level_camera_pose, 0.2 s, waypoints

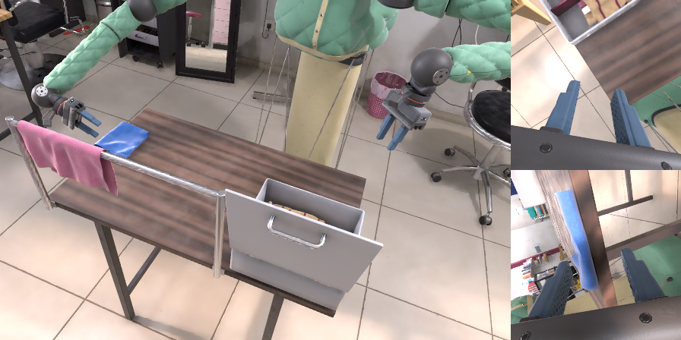R -497 877 1071, 87 37 -33, -35 93 13, 55. L 403 582 752, -18 98 -8, -40 0 91, 36. Camera 1653, 7 69 72, 100 -10 0
R376719518587537467465593513055 L601645438482598492460500591036

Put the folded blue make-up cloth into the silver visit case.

R379720517
